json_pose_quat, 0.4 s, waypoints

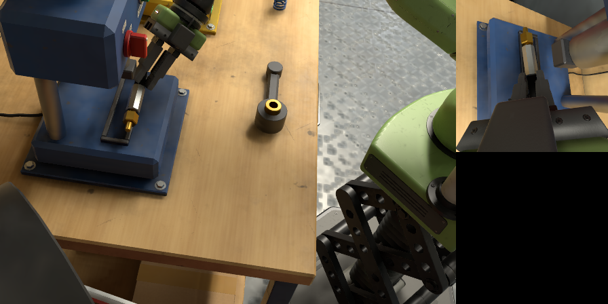R 419 488 1002, -13 76 -64, 51 60 61, 16. Camera -172 858 1689, 43 -45 -78, -62 -78 10
{"arm": {"position": [0.419, 0.488, 1.002], "rotation": [0.171, -0.212, -0.879, -0.391], "gripper": 0.016}}

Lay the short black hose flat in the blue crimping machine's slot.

{"arm": {"position": [0.428, 0.498, 0.994], "rotation": [0.172, -0.212, -0.879, -0.391], "gripper": 0.000}}
